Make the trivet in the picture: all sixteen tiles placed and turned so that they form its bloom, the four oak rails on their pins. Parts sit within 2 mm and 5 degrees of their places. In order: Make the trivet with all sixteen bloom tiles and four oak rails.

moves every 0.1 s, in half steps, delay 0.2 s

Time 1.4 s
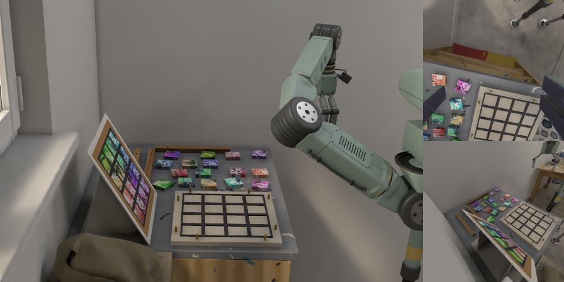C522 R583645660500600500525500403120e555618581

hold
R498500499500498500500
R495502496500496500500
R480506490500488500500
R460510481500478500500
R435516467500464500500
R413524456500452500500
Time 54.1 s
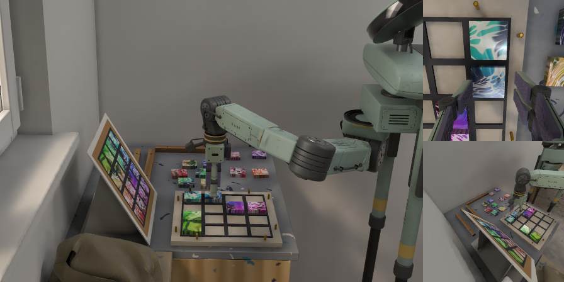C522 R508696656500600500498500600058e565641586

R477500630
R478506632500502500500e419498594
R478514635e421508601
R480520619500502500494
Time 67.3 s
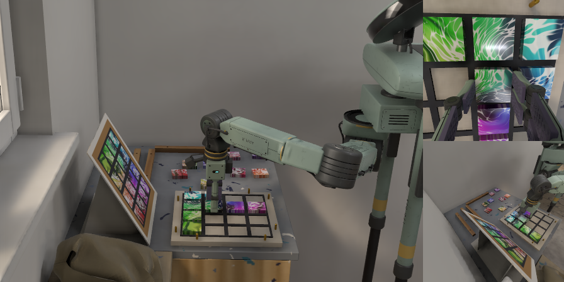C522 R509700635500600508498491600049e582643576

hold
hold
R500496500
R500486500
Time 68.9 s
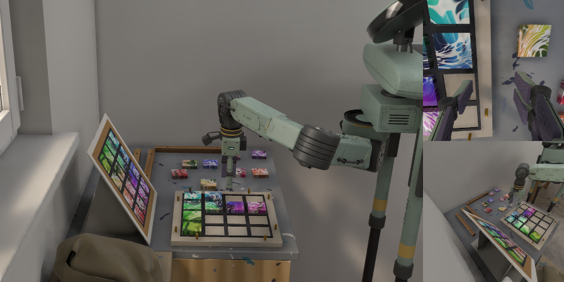C522 R523695672500600505500495600058e563636590

R548500631497502500500e412504600
R548502631e421498611
R546500630498502499500e424512618
R548500631498504499500e433512629
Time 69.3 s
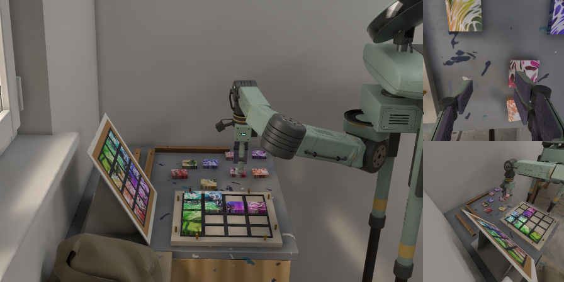C522 R533695699500600503502497600058e545635611

R544500629e450500632
R543500621499502502500e468486628
R540504608
R533512594500502500500
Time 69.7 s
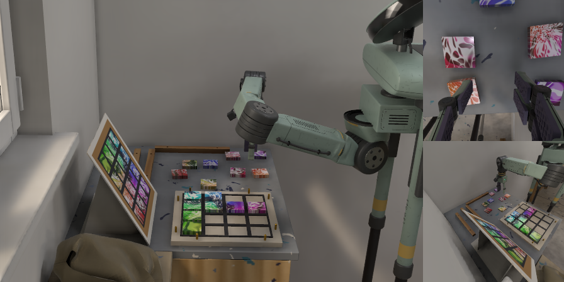C522 R542695726500600501503499600058e534635639

R522520568500502500500
R514524545
R508522526
R501516508
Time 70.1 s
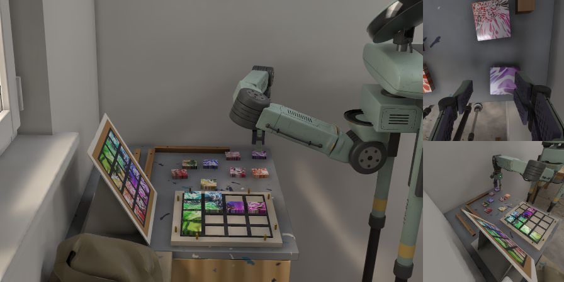C522 R549698743500600499505501600058e532635656

hold
R500502500
hold
hold
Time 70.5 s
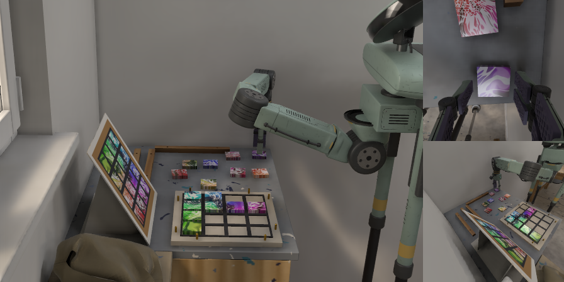C522 R550701745500600500505500600058e532636657

hold
R498510499
R500520500
R500524500
R500520500
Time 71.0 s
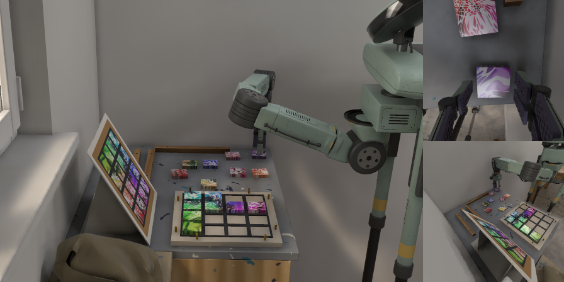C522 R550703745500600500505500600058e532637657

R500512500
R500506500500498500460
R500502500500500500460
R500500500500500500460
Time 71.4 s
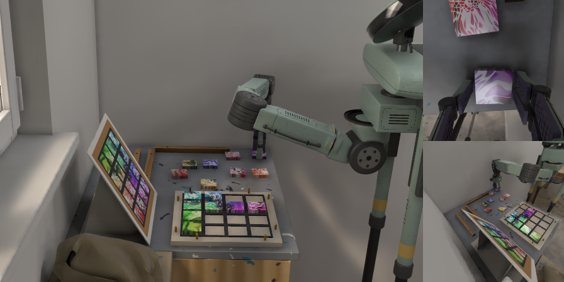C522 R550706746500600500504500600057e531638657

R500500500500500500460
R500500500500500500490
R500500500500500500490
R500500500500500500490
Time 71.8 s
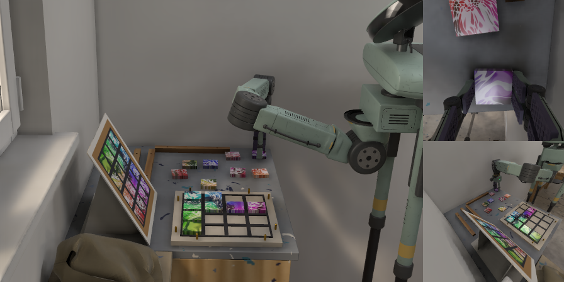C522 R550706746500600500504500600049e531638657

hold
R500498500
R500486497
R499472494500502500500
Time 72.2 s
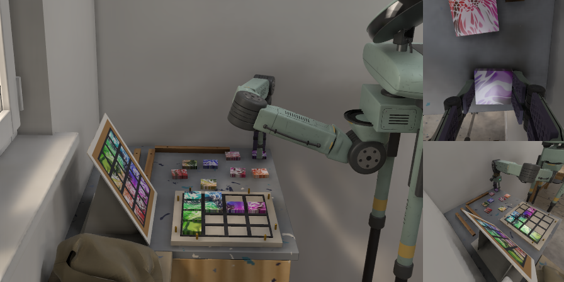C522 R550706746500600500504500600049e531638657

R499456484500506500500
R497450470500514500500
R494456444500526500500
R492468420498538499500e505508419
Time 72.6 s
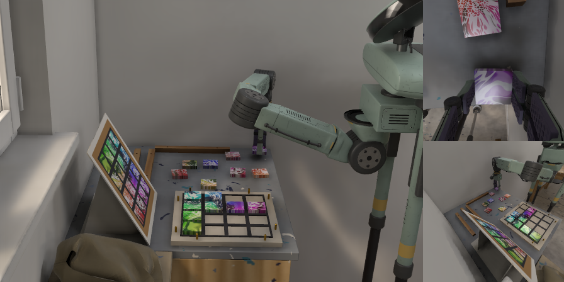C522 R549698742500600500509500600049e532635653

R489484393498548499500e508524394
R487496379498556499500
R487500372498560499500
R487500369498560499500
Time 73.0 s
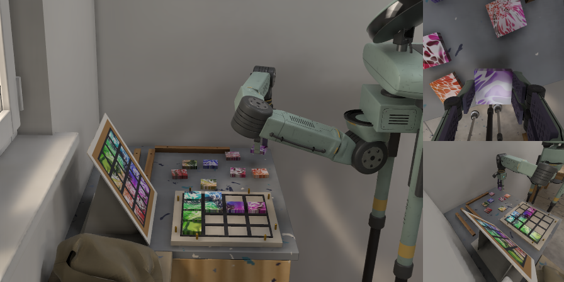C522 R547694722500600501540499592049e534638633

R488500367498560499500
R487502369497560500500e564536378
R487502369497560500500e580526380
R487500369497562500500e601504383
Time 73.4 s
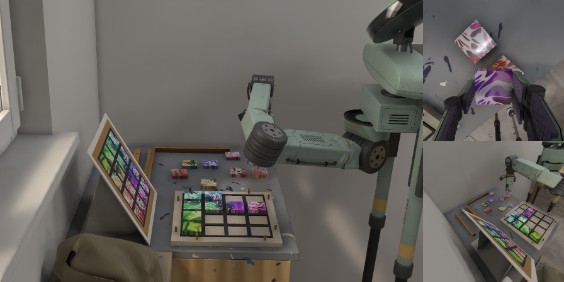C522 R544694696500600501575500567049e544647606

R488500367498562499500e620490387
R488500375498558499500e617496407
R488502387498552499500e609500426
R489504400497546500500e593506444
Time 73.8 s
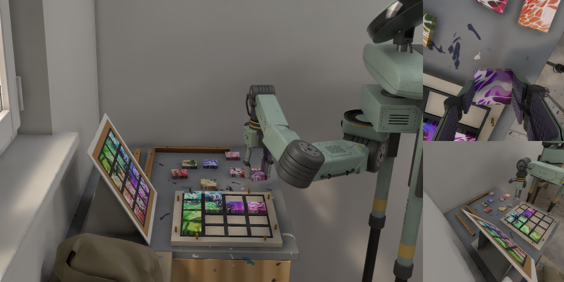C522 R542694669500600501595500530049e567648583

R492510430497532500500e566498467
R495512456498520499500e550484479
R497510478500510500500e528486493
R499504492499504502500e510496497
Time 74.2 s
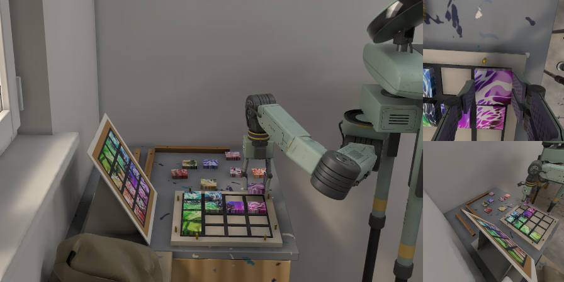C522 R540695653500600500600500505049e582647575

Re501500498
hold
R500500500
hold
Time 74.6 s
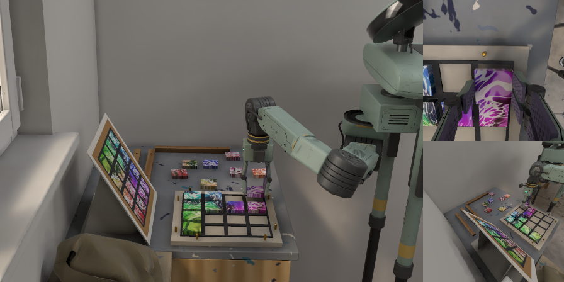C522 R540696652500600500600500503049e584647574

R500502500
R500510500
R499518502501502498500
R502522501
R500520500
R500514500
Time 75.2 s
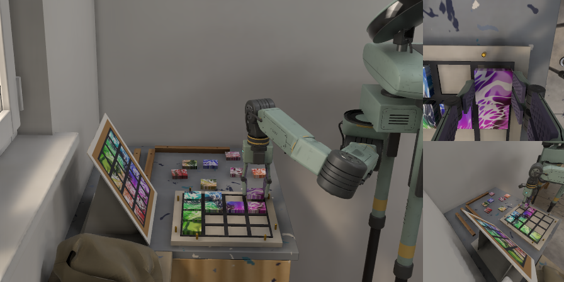C522 R540699652500600500600500502049e583649574

R500508500
hold
hold
R500500500500500500510
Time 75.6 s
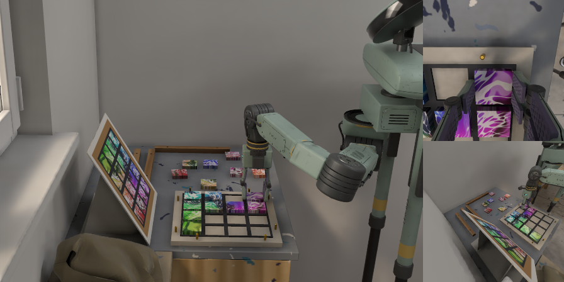C522 R540701652500600500600500502049e584650574

R500500500500500500504
hold
hold
hold
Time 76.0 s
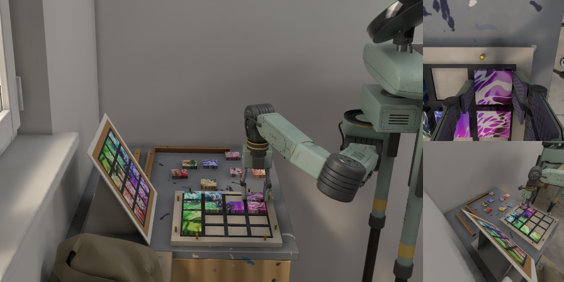C522 R540701652500600500600500502053e584650574

R500490500
R500478503
R498470513
R496470529
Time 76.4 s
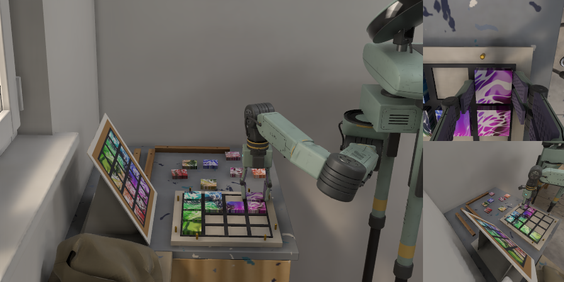C522 R540699652500600500600500502053e584649574

R489482559500498500500
R485492588500498500505
R481500615500498500500
R479500631500496500500
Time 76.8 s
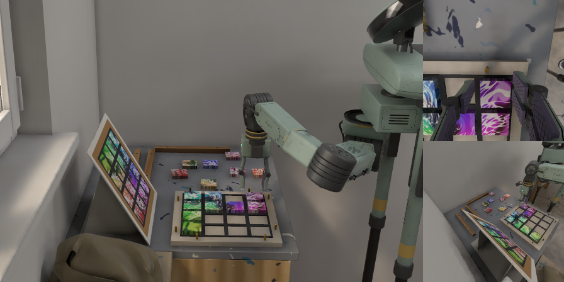C522 R538695663500600500600500503053e573643581

R477500640
R478500642502498501500
R478500642502498501500
R476500641502496501500e417506627
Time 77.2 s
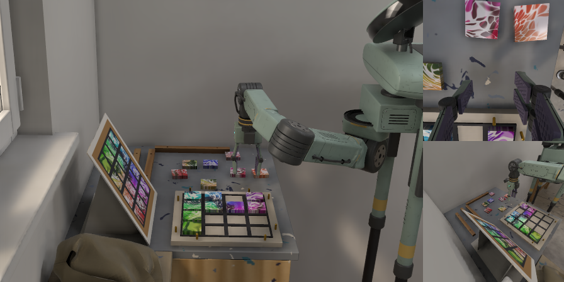C522 R534695691500600499600500505058e550635603

R476500641e424526631
R476502641e438524633
R479508631502498501500
R481516615
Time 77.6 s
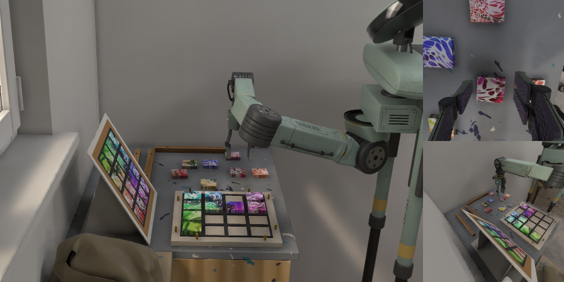C522 R529695721501600499600499507058e535638631

R485524588502498501500
R490526562
R492520531503498502500
R496512512
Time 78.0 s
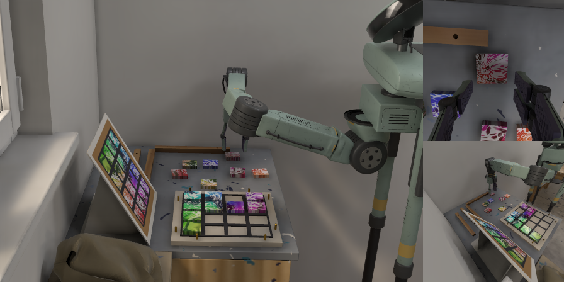C522 R526699740501600499600499508058e531640650

R499506502
hold
hold
hold
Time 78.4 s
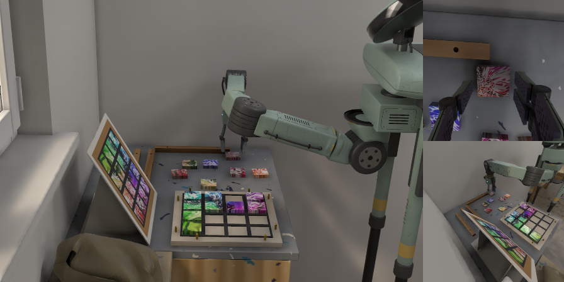C522 R526701741500600500600500509058e531640651

R500510500
R498520499
R498524499
R500520500
R500514500
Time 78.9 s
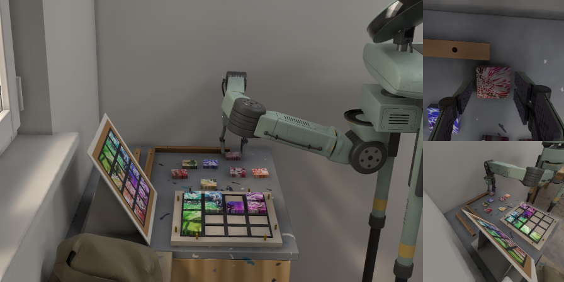C522 R526703741500600500600500509058e530642650

R500506500500500500460
R500500500500500500460
R500500500500500500460
R500500500500500500460
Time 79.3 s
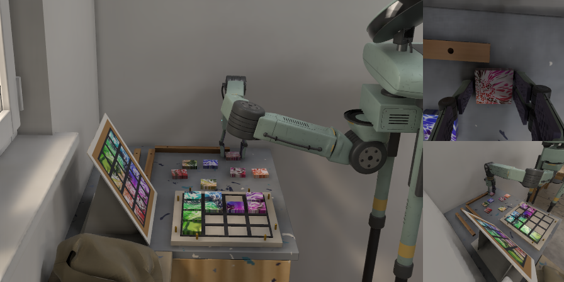C522 R526706741500600500600500509055e530643651

R500500500500500500490
R500500500500500500490
R500500500500500500490
hold
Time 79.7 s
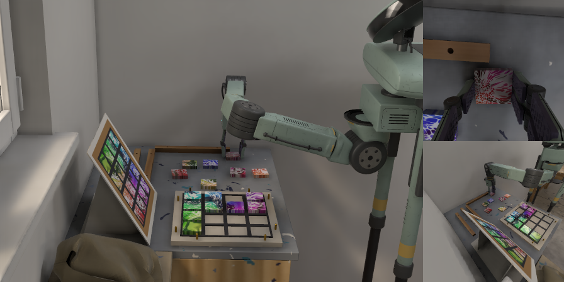C522 R526706741500600500600500509049e530643651

R500498500
R498486499
R501472496
R501456486
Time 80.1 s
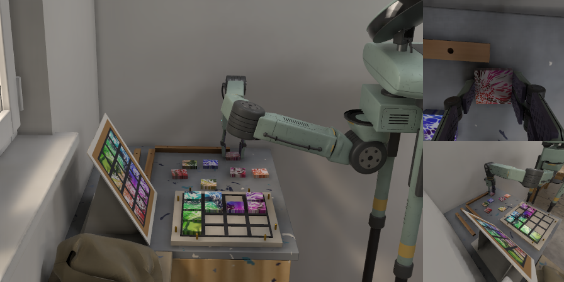C522 R526705741500600500600500509049e530642650

R501448471
R499456447
R500470426
R499486400498502499500
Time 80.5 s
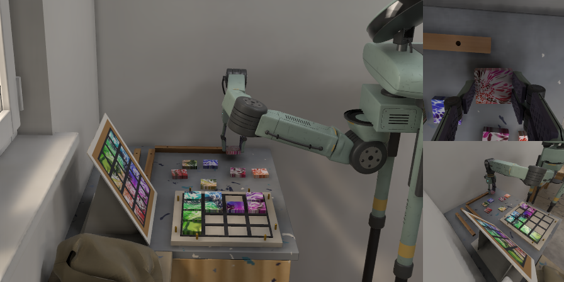C522 R526696737500600501600500509049e532638645

R499494383
R500500368498502499500
R500500364
R501500362498502499500
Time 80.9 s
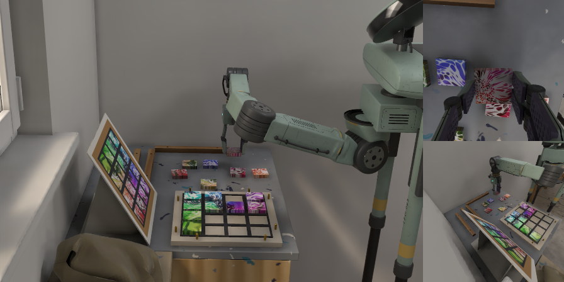C522 R525693715500600500600500508049e538637622

R499500358498502499500e571526379
R501502357498502499500
R499502358498502499500
R500500361498502499500
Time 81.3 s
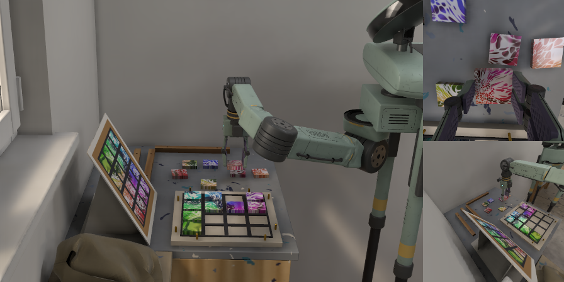C522 R525693687499600501600500506049e553642597

R499500358498502499500
R499500358498502499500e606518426
R499500358498502499500e614496439
R500500368e604496452
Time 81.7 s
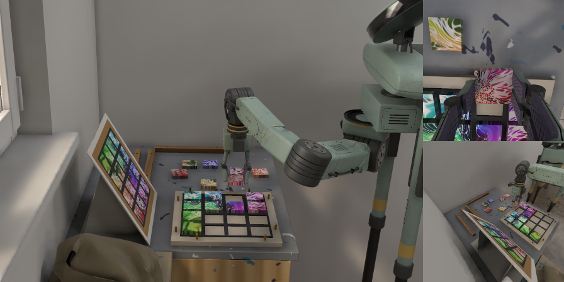C522 R525694658500600501600500505049e573647579

R500500378498502499500e586510464
R499504396e570508475
R498506414e565480486
R500508443e545478493
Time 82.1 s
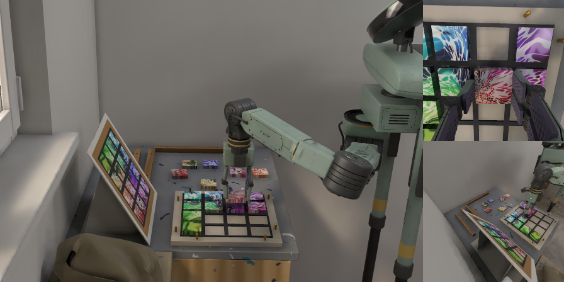C522 R525694632500600501600500503049e592648571

R500510466499502502500
R497510483
R498506493
hold
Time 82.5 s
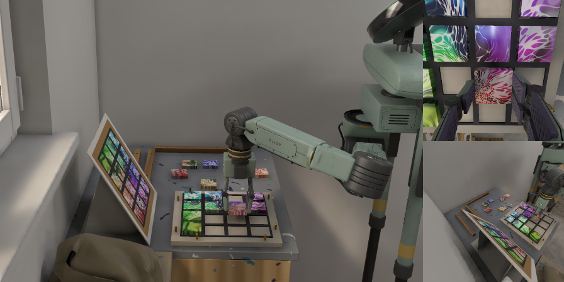C522 R525696621500600500600500503049e599646570

hold
hold
R500510500
R500518500
R500524500
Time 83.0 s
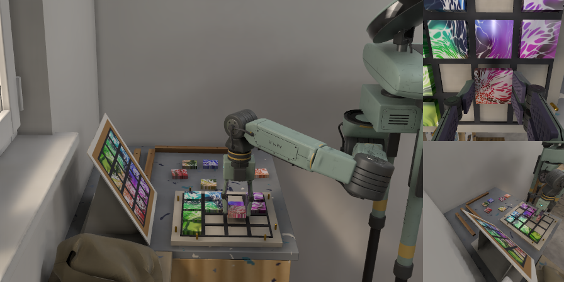C522 R525696621500600500600500503049e599647569

R500520500
R502514501
hold
R500502500
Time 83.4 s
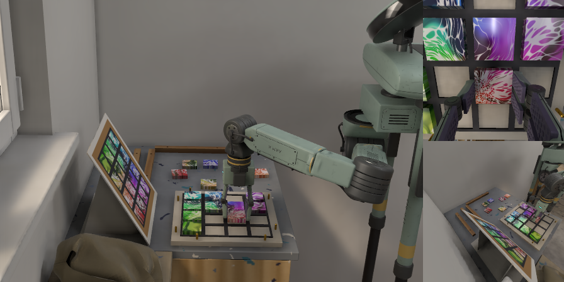C522 R525701621500600500600500503049e599649569

hold
hold
R500500500500500500510
R500500500500500500509
hold
